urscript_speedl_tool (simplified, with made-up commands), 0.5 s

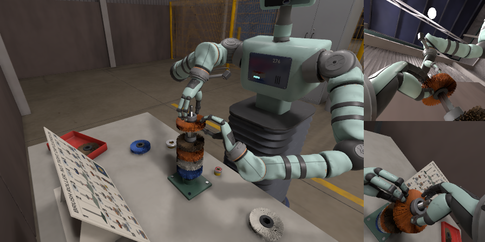R 30 280 581, 0 100 0, -68 0 -74, 52, tips 13 7 105, 20 72 106, 6 72 105. L 71 305 556, -86 0 51, 0 100 0, 17, tips 13 -23 104, 19 -53 105, 5 -53 105. Base. Camera 585, 0 46 89, 100 0 0

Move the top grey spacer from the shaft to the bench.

right: speedl(in_tool([0.000, 0.000, 0.000, 0.00, 0.00, 0.00]), a=5)
right: rq_move(194)
right: set_thumb([0.000, 0.027, 0.000])
right: set_index([0.000, -0.023, 0.000])
right: set_middle([0.000, -0.022, 0.000])
left: speedl(in_tool([0.000, 0.000, 0.000, 0.00, 0.00, 0.00]), a=5)
left: rq_move(247)
left: set_thumb([0.000, 0.000, 0.000])
left: set_index([0.000, 0.000, 0.000])
left: set_middle([0.000, 0.000, 0.000])
set_base([0.000, 0.000, 0.000])
